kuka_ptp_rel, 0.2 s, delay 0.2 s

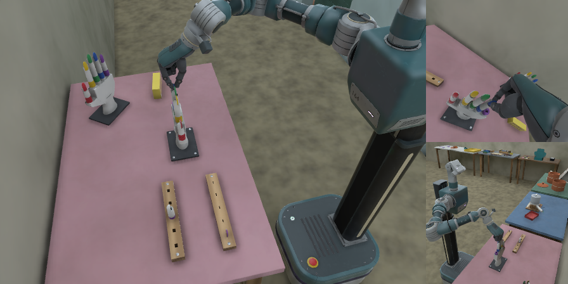R joints 91 60 -77 108 63 -79 54, 584 -228 251, 6 0 -100, 99 -10 6, 0, tips 15 39 124, 17 52 125, 6 45 62, -10 43 56, -22 42 51. Torso joints 676. Base. Camera 638 561 856, -14 -65 -74, -97 24 -4

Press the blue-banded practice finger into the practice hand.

PTP_REL {A1 0.17, A2 0.03, A3 0.17, A4 0.12, A5 0.24, A6 -0.34, A7 -0.04}
